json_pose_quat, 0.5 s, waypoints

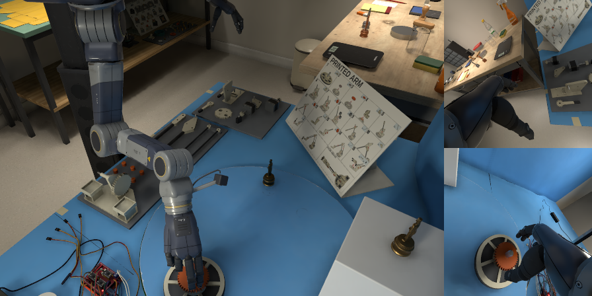R 368 -603 100, -2 -6 -100, 36 -93 5, 80, tips 15 -1 124, 24 94 125, 6 95 125, -10 40 66, -22 39 59. L 317 392 252, 0 0 -100, -100 0 0, 96, tips 15 12 123, 21 -106 124, 4 -106 125, -13 -107 122, -28 -104 102. Base. Camera 500 -1022 816, -11 75 -65, 99 14 -1
{"right": {"position": [0.368, -0.603, 0.100], "rotation": [0.029, 0.983, 0.181, -0.014], "gripper": 0.080, "thumb": [0.015, -0.001, 0.124], "index": [0.024, 0.094, 0.125], "middle": [0.006, 0.095, 0.125], "ring": [-0.010, 0.040, 0.066], "little": [-0.022, 0.039, 0.059]}, "left": {"position": [0.317, 0.392, 0.252], "rotation": [0.002, -0.707, 0.707, 0.001], "gripper": 0.096, "thumb": [0.015, 0.012, 0.123], "index": [0.021, -0.106, 0.124], "middle": [0.004, -0.106, 0.125], "ring": [-0.013, -0.107, 0.122], "little": [-0.028, -0.104, 0.102]}, "base": [0.000, 0.000, 0.000]}

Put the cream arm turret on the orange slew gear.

{"right": {"position": [0.361, -0.422, 0.185], "rotation": [0.016, 0.922, 0.386, -0.009], "middle": [0.006, 0.094, 0.125], "little": [-0.021, 0.039, 0.059]}, "left": {"position": [0.317, 0.393, 0.252]}}
